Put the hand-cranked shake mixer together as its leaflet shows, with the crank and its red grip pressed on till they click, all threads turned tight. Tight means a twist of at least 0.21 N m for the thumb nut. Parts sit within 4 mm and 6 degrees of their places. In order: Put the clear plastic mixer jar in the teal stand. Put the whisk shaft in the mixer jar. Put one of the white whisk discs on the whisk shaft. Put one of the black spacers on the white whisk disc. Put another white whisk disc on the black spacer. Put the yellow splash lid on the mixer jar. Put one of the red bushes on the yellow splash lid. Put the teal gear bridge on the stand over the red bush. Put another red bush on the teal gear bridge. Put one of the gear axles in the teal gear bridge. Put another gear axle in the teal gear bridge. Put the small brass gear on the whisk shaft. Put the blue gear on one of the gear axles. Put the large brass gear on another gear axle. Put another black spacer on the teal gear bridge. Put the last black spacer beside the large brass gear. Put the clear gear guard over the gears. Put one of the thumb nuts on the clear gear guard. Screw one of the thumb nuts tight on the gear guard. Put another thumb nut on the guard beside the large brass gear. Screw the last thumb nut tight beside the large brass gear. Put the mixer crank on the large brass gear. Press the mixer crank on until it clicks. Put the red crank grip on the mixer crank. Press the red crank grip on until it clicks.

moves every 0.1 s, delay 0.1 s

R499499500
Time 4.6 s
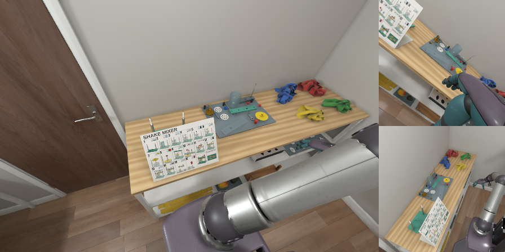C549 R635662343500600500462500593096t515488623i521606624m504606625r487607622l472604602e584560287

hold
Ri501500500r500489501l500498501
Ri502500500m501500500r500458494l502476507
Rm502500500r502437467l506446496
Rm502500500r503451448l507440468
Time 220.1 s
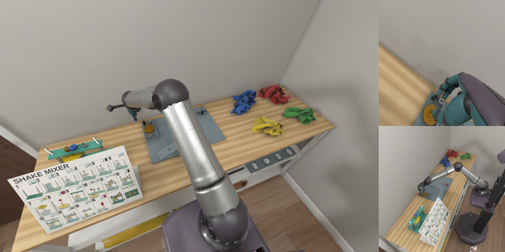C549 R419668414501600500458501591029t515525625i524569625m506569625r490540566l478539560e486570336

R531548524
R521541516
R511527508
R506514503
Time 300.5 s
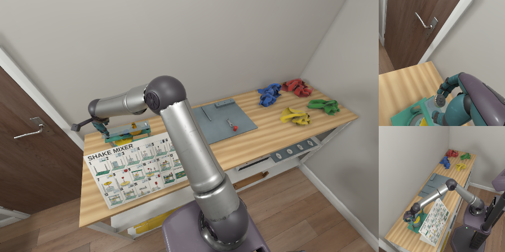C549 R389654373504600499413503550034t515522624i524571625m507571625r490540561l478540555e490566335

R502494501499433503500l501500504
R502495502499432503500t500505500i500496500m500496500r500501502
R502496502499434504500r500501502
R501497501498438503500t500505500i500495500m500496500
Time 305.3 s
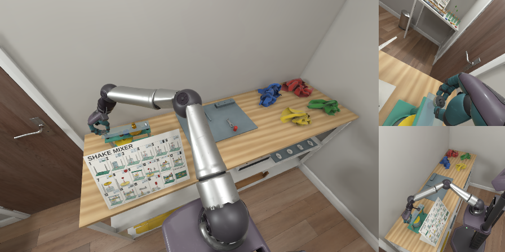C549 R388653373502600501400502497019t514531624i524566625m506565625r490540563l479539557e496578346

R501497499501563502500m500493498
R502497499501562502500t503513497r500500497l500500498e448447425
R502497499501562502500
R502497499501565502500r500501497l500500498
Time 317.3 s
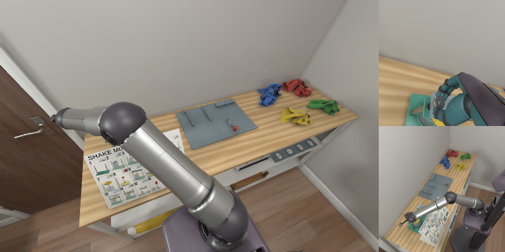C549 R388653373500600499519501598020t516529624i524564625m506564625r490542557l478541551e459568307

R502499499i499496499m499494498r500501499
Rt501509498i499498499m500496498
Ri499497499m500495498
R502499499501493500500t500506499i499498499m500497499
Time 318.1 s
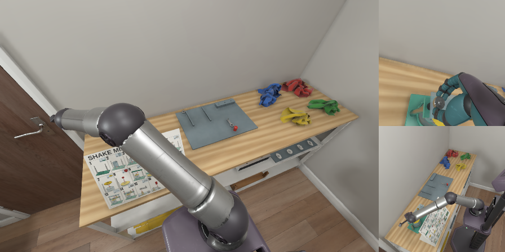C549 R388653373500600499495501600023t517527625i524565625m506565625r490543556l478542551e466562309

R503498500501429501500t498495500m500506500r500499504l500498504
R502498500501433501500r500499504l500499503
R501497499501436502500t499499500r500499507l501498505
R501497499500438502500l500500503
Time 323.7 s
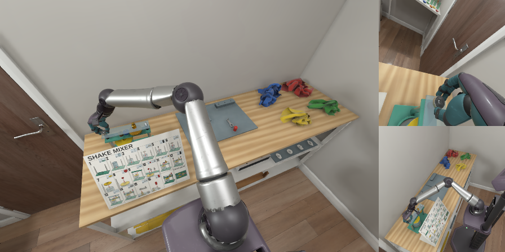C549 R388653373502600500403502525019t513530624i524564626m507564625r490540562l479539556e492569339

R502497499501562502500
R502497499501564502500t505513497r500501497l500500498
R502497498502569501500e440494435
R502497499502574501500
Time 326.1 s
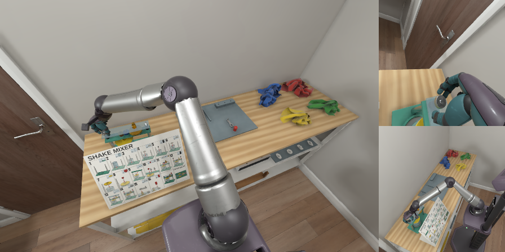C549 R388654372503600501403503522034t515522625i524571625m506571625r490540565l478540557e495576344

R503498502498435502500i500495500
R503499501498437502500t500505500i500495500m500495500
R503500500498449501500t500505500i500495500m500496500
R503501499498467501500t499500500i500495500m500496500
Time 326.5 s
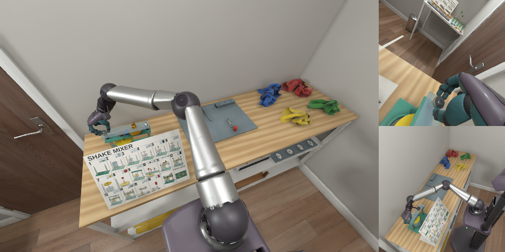C549 R388653373501600502411502455024t515528625i524566625m506566625r490540566l479539559e489596351

R503500498498496500500t500499500i499500500m500495500
R504499499499526500500t500504499i499498499m500499500
R504498500500548500500t501511497i499496499m500499499r500500498l500501499e541461503
R504498500500560500500t502516495i499493498m500496497r500500497l501500497e536445493
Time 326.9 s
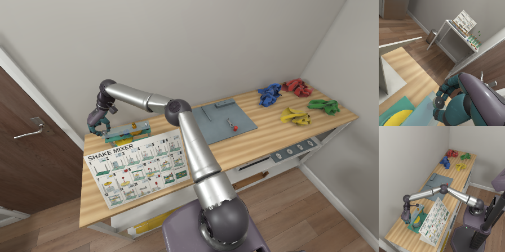C549 R388653373501600501412501453022t514528625i523566625m506565626r490540566l479539559e493593351

R503498499500565501500i499492498m500493497r500500497l501500497
R502498498500565501500i499491497r500500497l501501497
R501498498500564502500t502513497r500500497l501500498
R501498498500563502500i499492498r500500497l500500498
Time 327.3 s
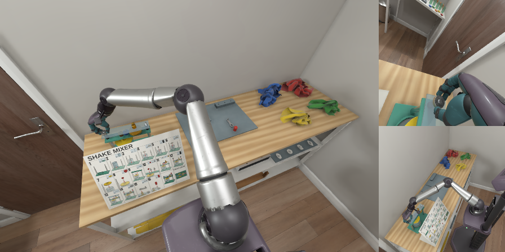C549 R388653373503600500402502519019t514530624i524565625m506564625r490540562l479540555e494572341

R502497499501563502500t504514497r500500497l500500498
R502497499501563502500e442468425
R501497499502567502500r500501497l500501498
R501498499502572501500
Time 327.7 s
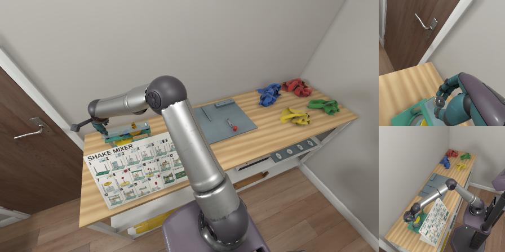C549 R388653373502600498435502576019t514531624i524565625m506565625r490540559l479540553e477559319

R501498500502576501500
R501499500503573500500r499501499l500501499e445537473
R501499499503554500500
R501499499502532500500
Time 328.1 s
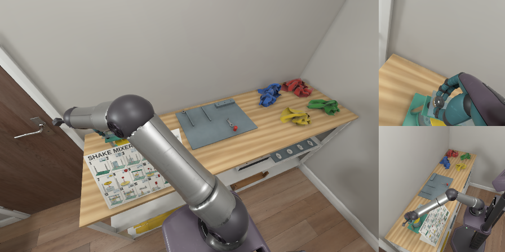C549 R388653373500600498506502600019t514530625i524564625m506563625r490541557l478541551e461566308

Rt504515495r500501499
hold
hold
hold
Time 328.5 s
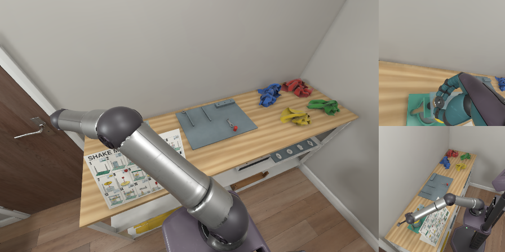C549 R388653373500600500525501597019t515530624i524565625m506564625r490542556l478541551e458569308

R501498500500478500500t503511497i499495498m500496498
R502497501500454500500t501504499i500498499m500499499
R502497501500435500500t500499500i500501500m500501500
R502497500500428500500t499497500i500503500m500504500
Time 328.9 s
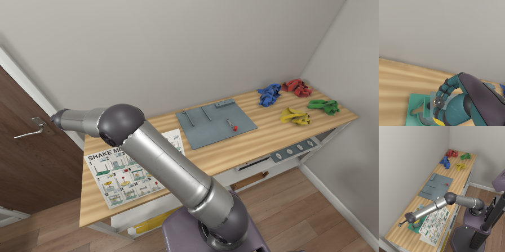C549 R388653373500600499499501600021t516528624i524565625m506563624r490542556l478541551e466562310

R502498500501429501500t499496500i500505501m500506501e558487548
R503498499501432501500t499495500i500506501m500506501r500500503l500500503
R502497499501435502500i500504500r500499504l500499503
R502498499500437502500t500498500m500502500r500500505l501498506
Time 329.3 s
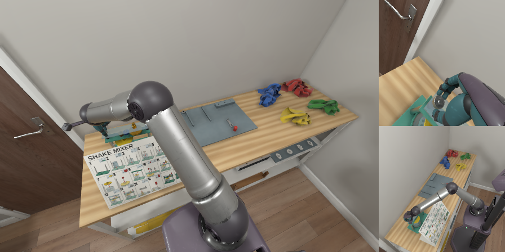C549 R389654373503600499430502572032t515523624i524570626m506570625r490542558l478541553e483561326

R502498500500438502500r500500504
R502497501499437503500r500500503l500500503
R503497502499435503500t500503500i500498500m500499501r500498504l500500503
R502497502499435503500t500505500i500495500m500496501
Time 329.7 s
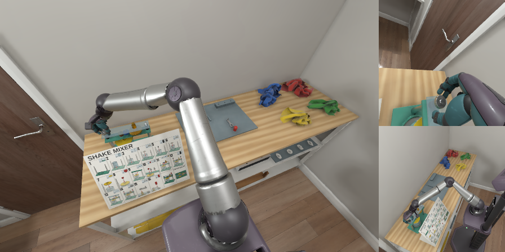C549 R388654372503600501401503512033t515522624i524572625m506570625r490542563l478540558e496579347

R502497501498435502500t500505500
R502498500498442502500t500505500i500495500m500495500r500500501
R502500499498459501500t500504500i500495500m500499500
R503500498499484501500t500504500i499500500e485519499
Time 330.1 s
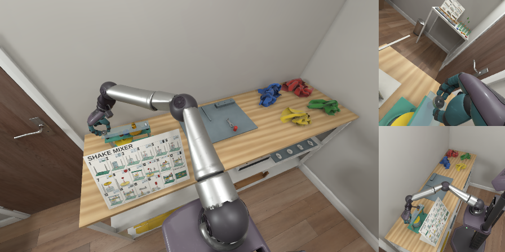C549 R388653373501600501414501448023t515528625i524566626m506566626r490540566l479539560e487597350

R503499499500515501500t500504499i499499500m500497499
R503498500500540500500t501510497i499496499m500494498r500500497l500500498
R503497500500556500500t501514496i500493498m500492497l501500497
R502497500500563501500r500500497
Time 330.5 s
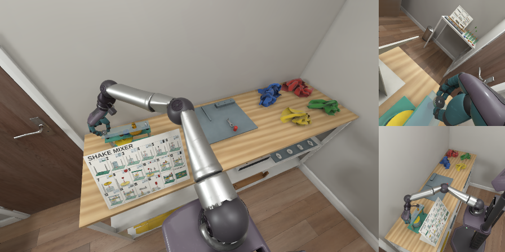C549 R388653373501600501408502461021t515530624i523566626m506566626r490540564l478539559e494591351

R502497499500565502500t501513496i499492498m499490497r500500497l501501497
R502497499500564502500r500500497
R502497499500563502500t502514496r500500497l500500498e463431435
R502497500501562502500i499495498r500500497l500500498
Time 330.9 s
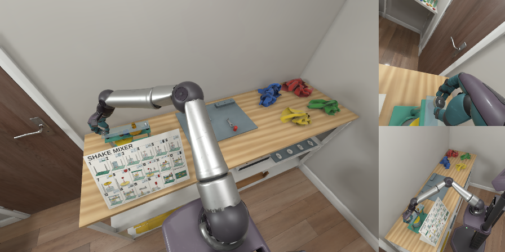C549 R388653372502600500404502529020t513530624i524564625m506565626r490540561l479540555e492568338

R502497500501562501500
R502497500501565501500t505514496r500501498l500501498e440480429
R502497499502570501500
R502498500502574500500
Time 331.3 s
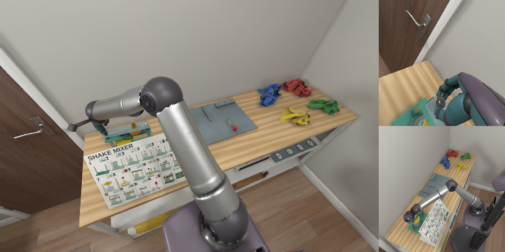C549 R388653373501600498443502582020t513530624i524564625m506565626r490541558l478541553e475559316

R502498500503576500500r500501499l500501498
R502498500502563499500e453537482
R501498499502541499500t507514496i498493498m500494497
R500498498i499494499m500497498r499501499
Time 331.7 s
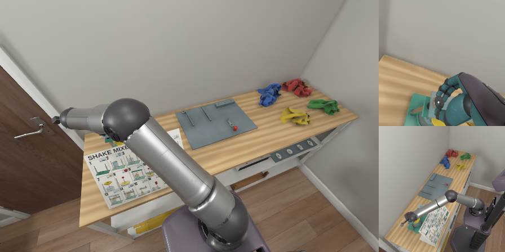C549 R389653373499600499515501599017t511530624i524564625m506561625r490542557l478542551e460567308

Rt510514496
hold
Rt512514496r500501499
Rt511513497
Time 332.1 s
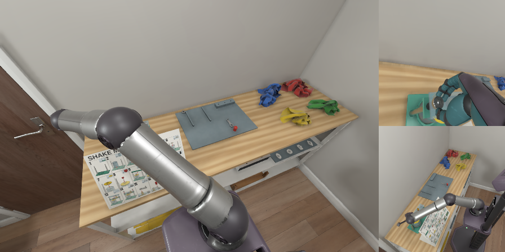C549 R389653373500600500525500597017t510530623i524564625m506562624r490542556l478542551e458569307

R500498499500487500500t505506499i499497499m500498499
R500498499500466500500t499500500i500501500m500501500r500499500
R500497499500447500500t500498500i500503500m500503500
R501497499499436500500t500496500i500504500m500505500
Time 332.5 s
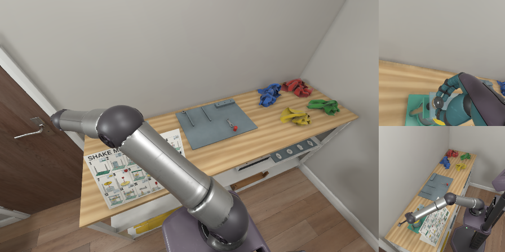C549 R389653373500600500507500600020t509528624i524565625m506563624r490542556l478542551e464564308

R502498499500433500500t502494500i500506500m500507500r500499502l500499502e552480538
R503499499500433500500t504494500r500499506l501497503
R502499499500434501500t505506500i500496500m501497501r500499510l501497509
R501498499500436501500t503506500i500496500m501497500
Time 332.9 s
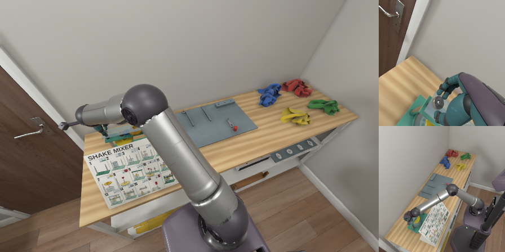C549 R389654373502600499440502580033t513522624i524570625m506570625r490541560l479540553e480559322

R501497500501441502500i500495500m500496500
R502496501500458503500t501504500i499500500m499500500r500500501
R502495500500480502500
R501496499500510501500t500501500i499498500m500499500
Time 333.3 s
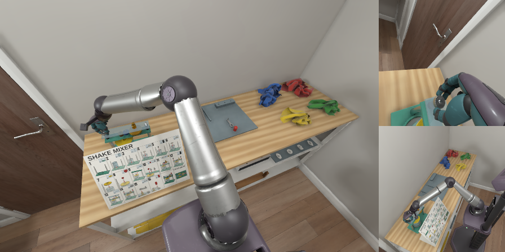C549 R388654373501600500406501535023t515529624i524567626m506567625r490541566l479539560e493569339

R500497498500534501500t499506498i500494499m501496499r500500498l500501498e469471458
R500498498500551501500r500500497l501500497
R501498499500559501500t501507498m500496498r500500497l501500497
R502497499501564501500t503508498i499496499m499494498r500500497l501501497
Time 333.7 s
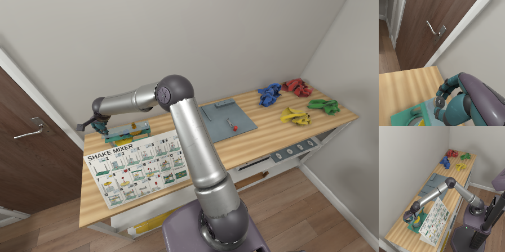C549 R388653372501600499423502563021t513530624i524565625m507566625r490541564l479539558e481560324

R502497500502567501500t504509498i499495499r500500497l501500497e443504445
R501497500502570501500t505510497i498494498m500494498r500500497l500500498
R501497500502571500500t506511497i498493498m500493498r500500497l500500498
R501498499502558500500t508512497m500496498l500500498
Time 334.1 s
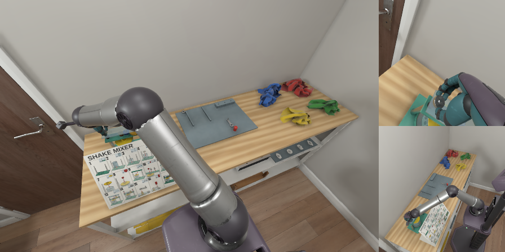C549 R388653373499600498483502599019t511530623i524565625m506564624r490540560l479539554e465563309

R501498498502537499500m500498499r500501497l500501498
R500498499501519499500
hold
Rt509512497m500497499r499501499l500501499
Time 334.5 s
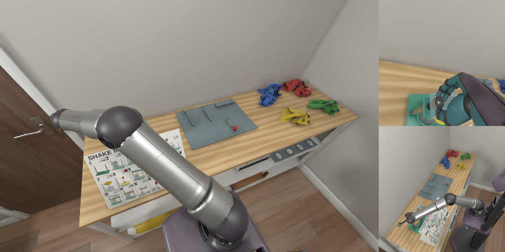C549 R389653373500600500524500597018t510530623i523564625m506563624r490541557l479540552e458569307

hold
Rt510512497i499495499r500501499
R501499499500496500500t505506499i500498500m500499500
R501499499500491500500t500499500i500501500m500501500r500499500l500499501
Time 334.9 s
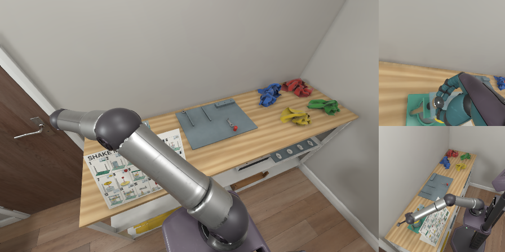C549 R388653373500600500525500597018t510530623i524564625m506563624r490542556l478541551e458569307

R501499499500486500500t500497500i500502500m500502500
R501499499500483500500t500496500i500504500m500504500
R502499499500474500500t502494500i500505500m500506500r500500502l501500502
R502498499500461500500t503495501r500499506
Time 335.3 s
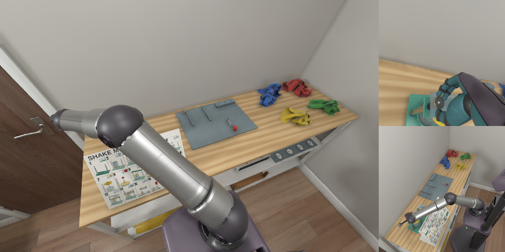C549 R388653373500600500511500599025t510527623i524568625m506567624r490541557l478540552e462565307

R503498500500450500500t504497501m500503501l501499505
R502497500500444500500i500501500r500500503l500499503e544481531
R502498500500441501500t502500500r500500502
R502498500500440501500t501503500i500499500m500499500r500500504l500500503
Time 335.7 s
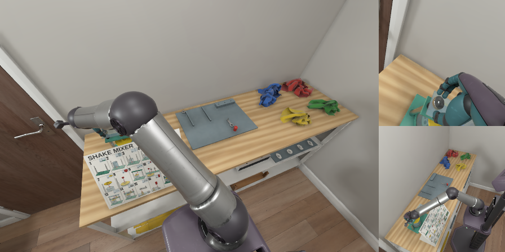C549 R388653373501600500460501592033t514522624i524571625m506571625r490540563l478539556e474559315

R502499500500439501500t501506500i500495500m500495500r500500503
R502498500500440501500m500495500
R502497501500451502500t500505500i500495500m500495500
R502497501500469503500t500504500i500501500m500499500
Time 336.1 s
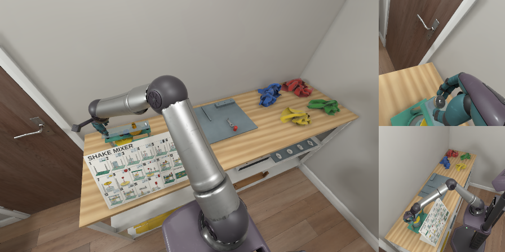C549 R388654373503600500413502549024t515528624i524568626m506567625r490540566l478539559e490566335

Rt500504500i500501500m500501500
Rt500506498i499495499m500496499
R501498499499507501500t501515495i499489498m500491497r500500497l501500498
R501498500499522500500t502524491i498486496m500486495
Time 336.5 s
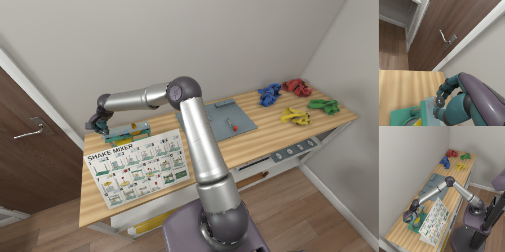C549 R388653373500600501405500531021t515530624i524566625m506566626r490540566l478539559e494569339

R501498500500536500500t501518494i499491497m500490496r500500497l501501497e466469455
R502497500500545500500m499491496r500500497
R502497500501549500500t505520493m499489495r500500497l500500498
R502497500501551500500t507522492i498492498m499487495r500500497l500500498
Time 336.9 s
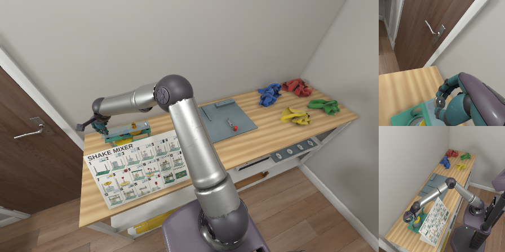C549 R388653372501600499422501563018t511531624i525563625m506566625r490540562l479540556e482560324

R502497501501552501500t509524491i497490497m499486494r500500497l500500498
R502497501501553501500t510523491l500501498
R503497501502543500500t511523491i497489496r500501498l500501498
R503497501502528500500t512523491r500501498l500501498
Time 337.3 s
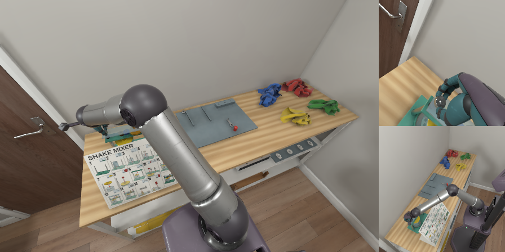C549 R388653373500600499466501594017t509532623i525563625m505565625r490540559l478541553e469560310

hold
Rt514523491r500501499l500501499
Rt513524491i497488496m500490496
hold
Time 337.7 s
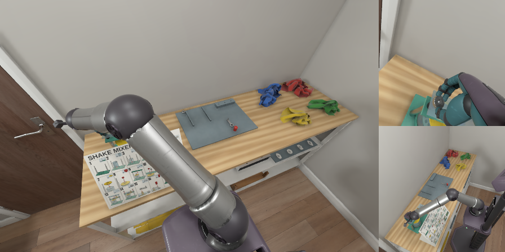C549 R389653373500600500483500599017t512531624i524564625m505562624r490541557l478542551e466561308

Rm500492497r499501499
R500498500500497500500t505512497i499494499m500496499r500501500
R500498500500491500500t500499500i500501500m500500499r500499500e507498509
R501497500500486500500t500498500i500502500m500502500r500499500
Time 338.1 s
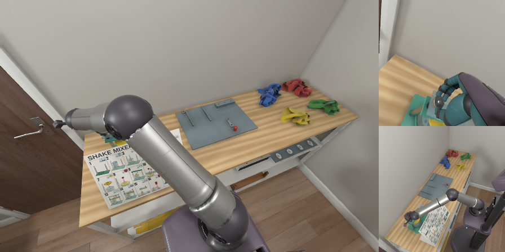C549 R389653373500600501480499598019t512530624i525564625m505563624r490542556l478542551e466561308

R501497500499482500500t501496500i500504500m500504500
R501497500499472500500t502493500i500507500m500508501r500500502l500499502
R501498500499458500500t503493500i500504500m500506501r500499506l500499503
R502499500499446500500t502496500m501504501l501498505
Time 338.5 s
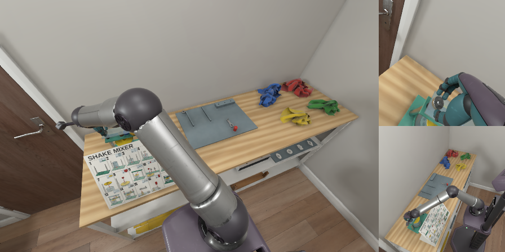C549 R388653373501600499454501589032t513523624i524571625m505570625r490541559l478541553e473559314

R503499500500440501500t501499500i499500500l500499503
R502498500500438502500t501506500i499496500m501496500r500500505l501498505
R502498500500438502500t501505500m500495500
R501497500500438502500t501504500i500496500m500495500e548569573
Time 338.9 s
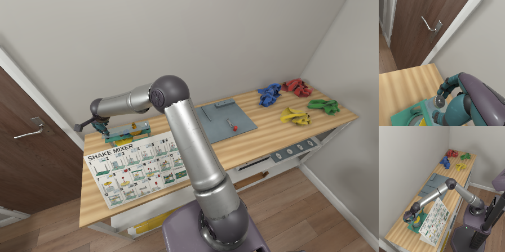C549 R388654373503600500410503543027t515526624i524568625m506567625r490540566l479539559e489566335

R502496501500449503500t500503500i500498500m500501500
R502496500499467503500t500503500i500501500
R503497500t500503500
Rt500503500
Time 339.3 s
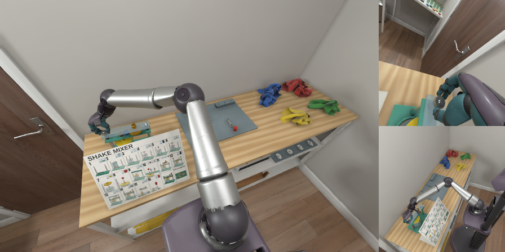C549 R388653373501600501400501501024t515528624i524568625m506568625r490540566l479539559e498581348

R501499500499508501500t500504500
R501498500500525500500t500501500i500499500
R501498500500540500500t501509497i499495499m500495499r500500498l500501499
R501497499500548500500t501514496i499492498m500493498r500500497l501500497
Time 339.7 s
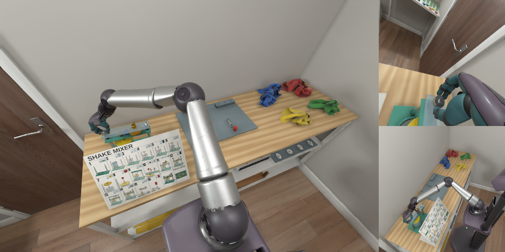C549 R388654373501600500402501519022t515530624i524568625m506567625r490540566l479539559e495574343

R501497500501551501500t502516495i499492498m500493498r500500497l501500497
R501497500501552501500t504517494i499491498m499493497r500500497l501500497
R501497500501552501500t506520493i499491497m499492497r500500497l500500497
R500496500501553501500t508521492i498490497m499491496r500500497e450486440
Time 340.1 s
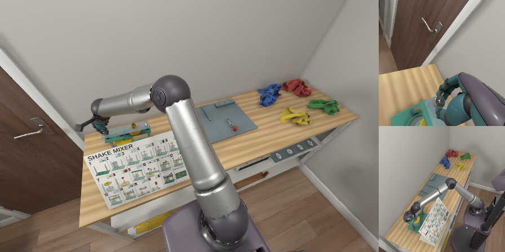C549 R388654373501600499426502568017t509533623i524565625m506565624r490540562l479539555e482560324

R500496500502553501500t511522492i498490497m500490496r500500497l500500498e453498449
R500497499502553501500t513521492i498489497r500500497l500501498
R500497499502543500500t515521492m500493497
R498497497502527501500t515521492i497488496m500497499r500501498l500501499
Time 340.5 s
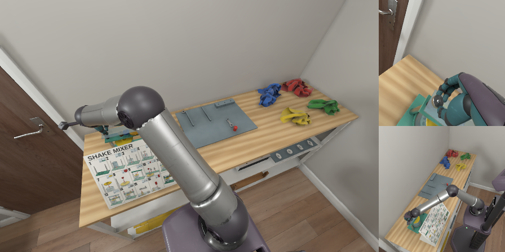C549 R389654373500600499472501596012t508535622i524565625m506559622r491540558l479540553e469560311

Rm500499500l500501499
Rt510521493i498488497m500495499
R497497498500502500500m500494498r499501499l500501499
Rt511521492i498486496m500494498l500501499
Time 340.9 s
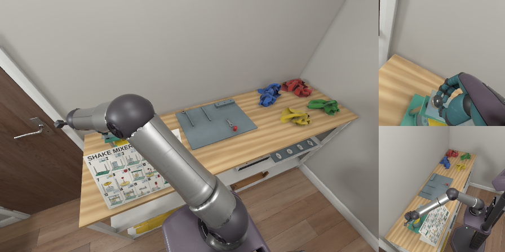C549 R389654373500600500484500599009t506537622i524565625m506558622r490541557l478541551e466561308

R497497498t511522492m500493498r499501499
hold
Ri497486496r500501500
R497497497500496500500t512517494i498489497m500496498l500500501
R497498497500490500500t511503500i499497499m500504501r500498502
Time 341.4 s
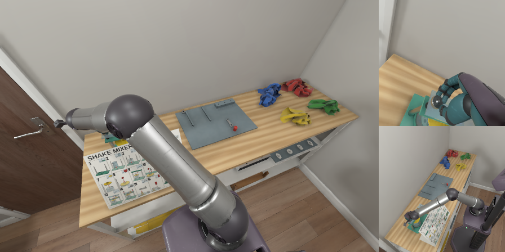C549 R389654373500600500484500599006t505539621i524564625m506557623r490542556l478542551e466561308

R497497497500485501500t509488502i499505500m500512502r500499505l501498505
R497497498500482501500t509484502i499507500m500514502r500499505l501498507
R497497498500474501500t511484502i500507500m500511502l501498506
R501499499500464499500t508490501i500503500m500504501r500500502l500499504
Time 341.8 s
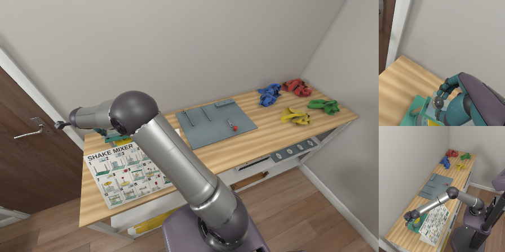C549 R388653373500600500466500594032t514524624i524571625m506571625r490541562l479539558e470559311

R503499501499454499500t502498501r500500502l500500502
R503498501499449500500t499503500i500499500m500498500r500500504
R502498501500446501500t498507500i500495500m500494500
R502498500500446501500e555536571
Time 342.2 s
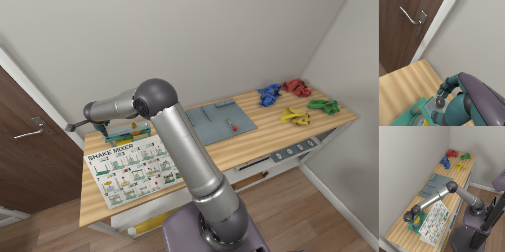C549 R388654373502600499424502565031t516523624i524570625m506569626r490540566l478539560e482560325

R502497500500455502500t499505500i500495500m500494500
R502497501500471502500t499504500i500495500m500498500
Rt500504500i500499500m500501500
Rt500504500
